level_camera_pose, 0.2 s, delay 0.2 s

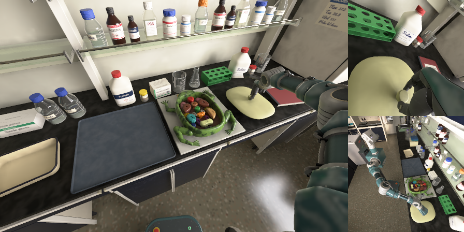R 459 522 599, 1 100 0, 42 0 91, 12, tips 15 27 124, 16 65 125, 7 45 63, -10 42 56, -22 41 51. Base. Head -5 49. Camera 605, 0 76 65, 100 0 0
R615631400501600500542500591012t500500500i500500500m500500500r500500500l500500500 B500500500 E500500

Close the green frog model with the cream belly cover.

R612619399501600500542500591000t502516495i502483495
